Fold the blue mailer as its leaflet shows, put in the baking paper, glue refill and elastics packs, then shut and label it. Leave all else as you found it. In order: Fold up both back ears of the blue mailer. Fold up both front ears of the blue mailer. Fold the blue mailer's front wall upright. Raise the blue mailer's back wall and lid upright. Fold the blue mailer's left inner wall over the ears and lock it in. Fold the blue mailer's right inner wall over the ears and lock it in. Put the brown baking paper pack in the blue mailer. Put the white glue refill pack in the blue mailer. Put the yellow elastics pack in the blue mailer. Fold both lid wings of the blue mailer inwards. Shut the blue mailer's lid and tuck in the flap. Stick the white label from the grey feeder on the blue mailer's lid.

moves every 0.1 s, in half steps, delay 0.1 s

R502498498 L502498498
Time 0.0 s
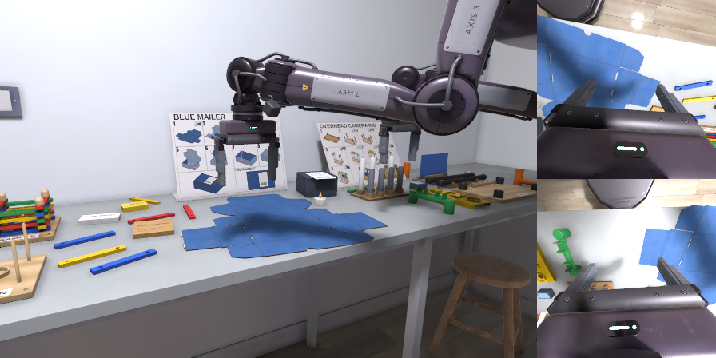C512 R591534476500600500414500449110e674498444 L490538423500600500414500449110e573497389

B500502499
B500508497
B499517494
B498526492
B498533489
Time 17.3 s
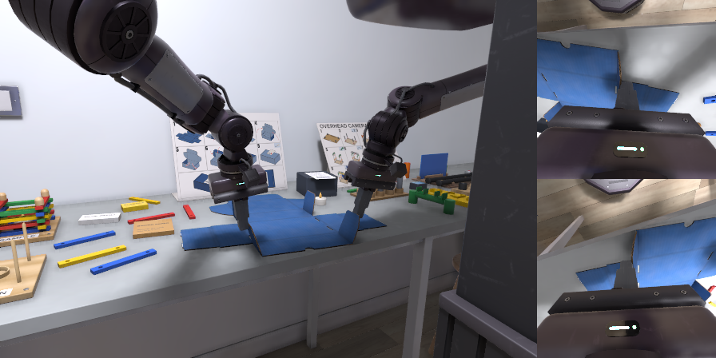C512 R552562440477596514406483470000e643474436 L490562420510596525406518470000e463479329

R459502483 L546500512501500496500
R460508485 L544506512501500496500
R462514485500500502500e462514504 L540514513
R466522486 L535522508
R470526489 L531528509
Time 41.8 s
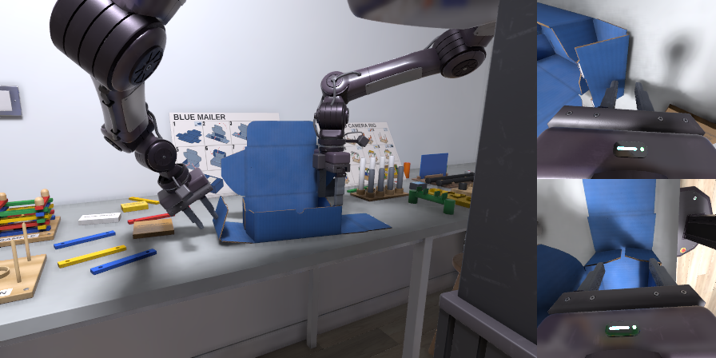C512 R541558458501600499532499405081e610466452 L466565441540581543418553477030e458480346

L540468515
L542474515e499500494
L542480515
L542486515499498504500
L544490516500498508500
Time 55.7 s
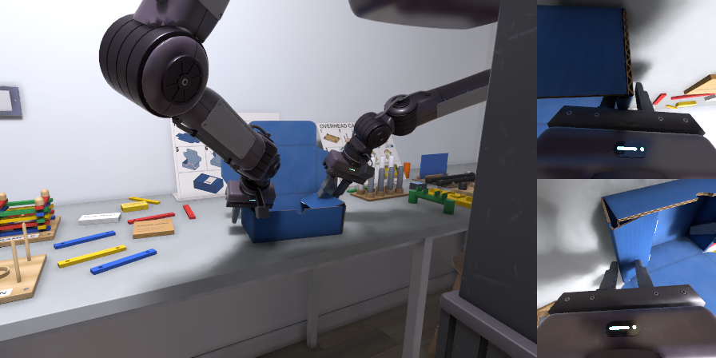C512 R539558464464585539408473473031e641477434 L484570454476579556404489474031e469488347

R489522514526504477500
R494528519526504477500
R499536522525502481500e443498526
R505538526522502484500e448496523
R507536524515500489500
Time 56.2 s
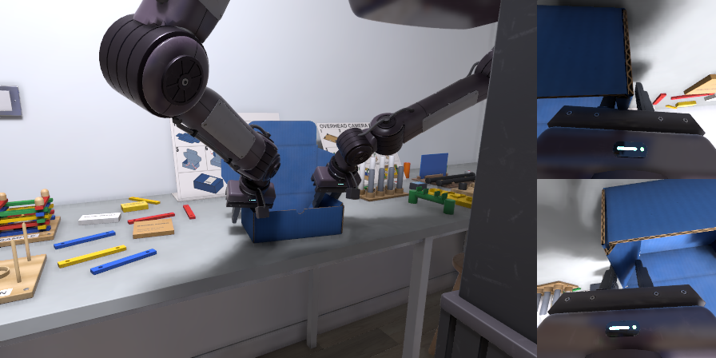C512 R537566467480579559404497472031e627478439 L484570454476579556404489474031e469488347

R507532514506500493500 L501524504
R505528507
R497526503
R493528503
hold
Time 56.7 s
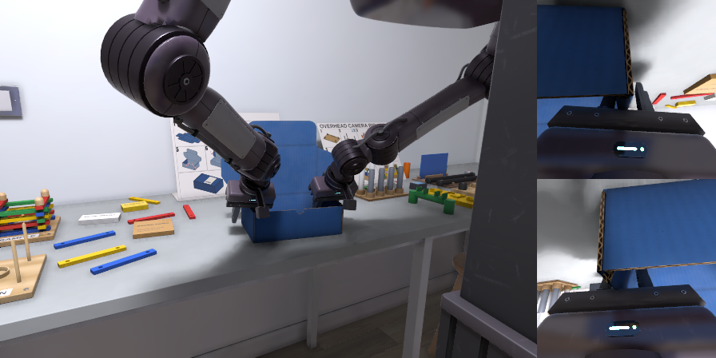C512 R536569468482579559404500471031e623480438 L484570454476579556404489474031e470488347

R501510506504502499500
R508496508505500497500
R516492512506500493500
R520490513507502489500
R524492511507502487500
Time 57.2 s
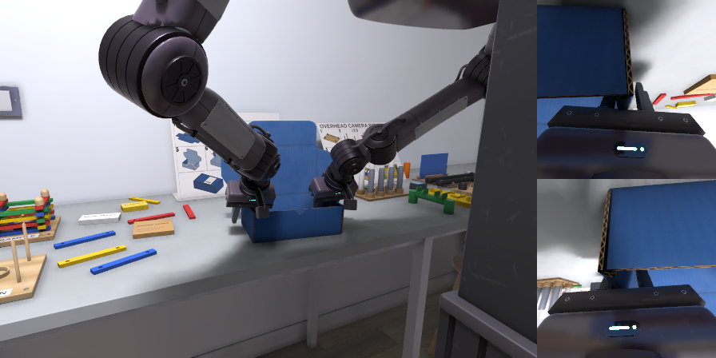C512 R539569469487578561404506472031e623480439 L484570454476579556404489474031e469488347

R525496510505500487500
R521502509
R517506508
R515512507
R515518507
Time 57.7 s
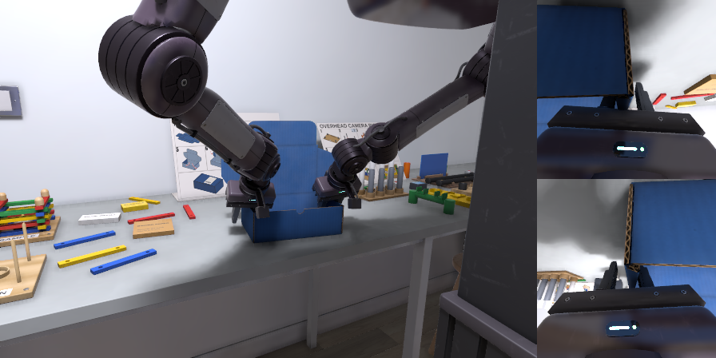C512 R542568470490577563405511471033e624479440 L484570454476579556404489474031e470488347

R513524507501502496500
R511526505
R507528504
R503532503
R500534502
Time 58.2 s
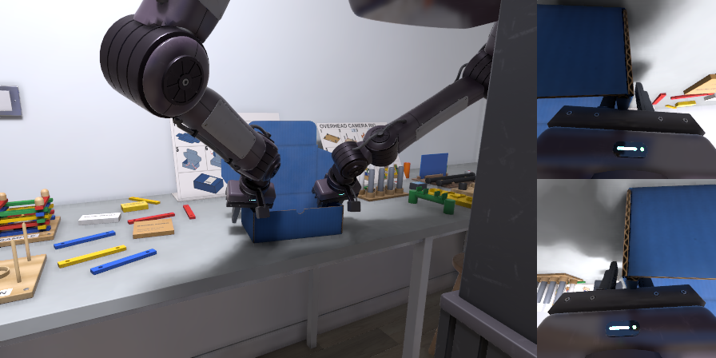C512 R541570470490578562405510471032e623480439 L484570454476579556404489474031e470488347

R496534501
hold
hold
R497532503
hold
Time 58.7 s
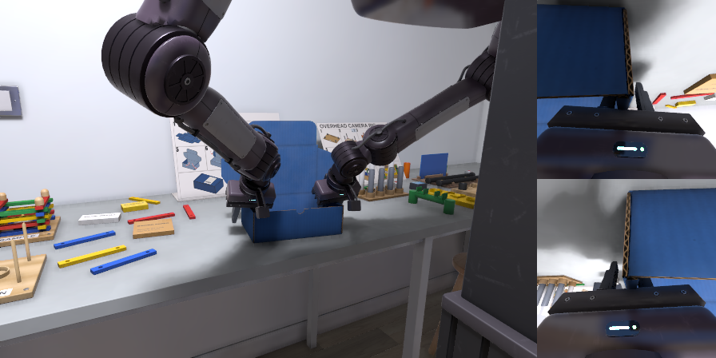C512 R541570469490579560405510471031e623480438 L484570454476579556404489474031e470488347

R497530505509502498515 L503524505505498503540
R497520505 L505518505506498501540
R497508505508504500500e481494512 L505508505506498499540e499500504
R493496505507504504500 L507496506507498497540
R491484502507502508500 L509484506507498495540
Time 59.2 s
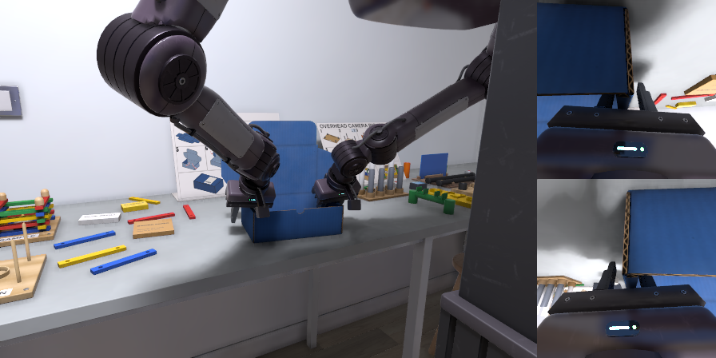C512 R541570470488579560405508471046e624480439 L484570454478579557404492474052e468488346

R494472501505502507500 L507470504507498495540
R495458495500502508500 L509458498504498493540
R497450485493502505500 L510450490494500490529
R500444482484500500500 L509444488486500491500
R505436479476496497500 L502438482478498489500
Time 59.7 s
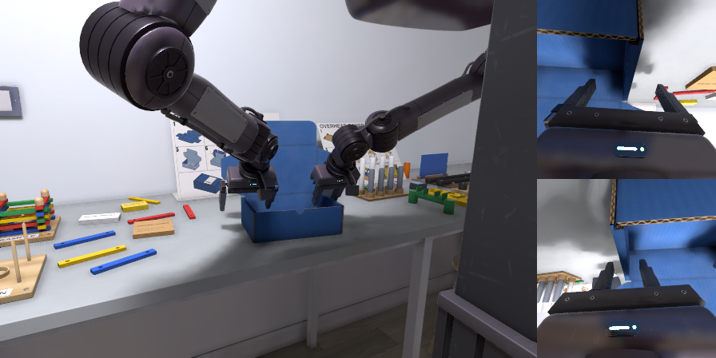C512 R539558468485582555404502471046e631479437 L486558454484582554404498473110e466486342

R516434475474492496500e538530439 L489438475476498489500
R544450469483476494500e556510451 L457460462479498493500
R569470458491458494500e578482470 L426486453483498494500
R581480450493450494500e592458483 L410500453485496495500
R583482449493448494500e590442491 L406508461484496497500
